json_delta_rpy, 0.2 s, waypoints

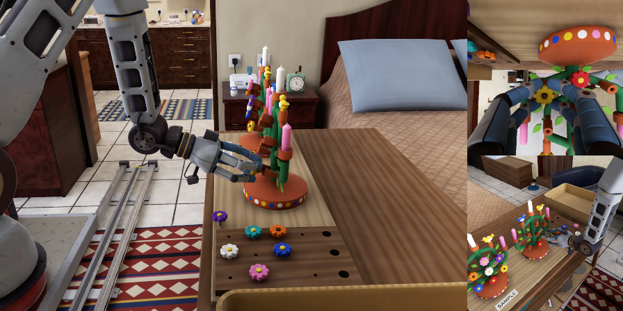R 721 332 118, 93 -3 -37, 2 100 -3, 6, tips 19 -11 146, 18 11 145, -18 13 146, -18 -14 146. Base. Camera 652 -433 512, 3 90 -42, 100 -4 -1

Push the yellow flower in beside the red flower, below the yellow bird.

{"arm": {"position": {"x": 5.0, "y": -0.2, "z": -2.0}, "rotation": {"roll": 0.0, "pitch": 0.1, "yaw": 0.0}, "grip": 0.00, "thumb": {"thumb_x": -0.8, "thumb_y": 11.8, "thumb_z": -5.5}, "index": {"index_x": 0.0, "index_y": -15.6, "index_z": -7.9}, "middle": {"middle_x": 0.0, "middle_y": -18.8, "middle_z": -8.4}, "ring": {"ring_x": 0.0, "ring_y": 18.7, "ring_z": -8.3}}, "base": {"forward": 0.1, "left": 0.1, "turn_left": 0.0}}
